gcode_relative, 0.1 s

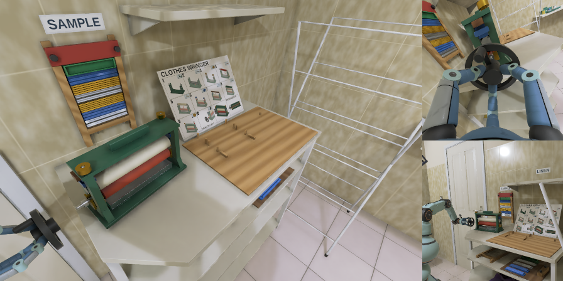R 527 104 73, 16 -99 1, -60 -11 -79, 29, tips 0 -22 146, 19 11 146, -19 11 146. Base. Camera 105 -19 524, 58 -55 -60, -67 -74 3

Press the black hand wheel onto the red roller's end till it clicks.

G91 G1 X0.7 Y-0.4 Z-0.2 A0.0 B0.0 C0.0 S14.3
